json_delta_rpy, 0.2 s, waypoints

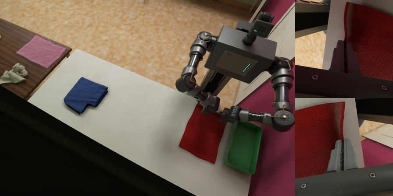R 344 -31 53, -47 0 -88, -88 0 47, 3. L 349 112 52, -47 0 -88, 88 0 -47, 3. Base. Camera 1048 -227 1272, -41 -20 -89, -45 90 1

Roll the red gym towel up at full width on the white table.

{"right": {"position": {"x": -0.2, "y": -0.1, "z": -0.2}, "rotation": {"roll": 0.0, "pitch": 0.1, "yaw": 0.0}, "grip": 0.00}, "left": {"position": {"x": 0.2, "y": 1.0, "z": -1.1}, "grip": 0.04}}
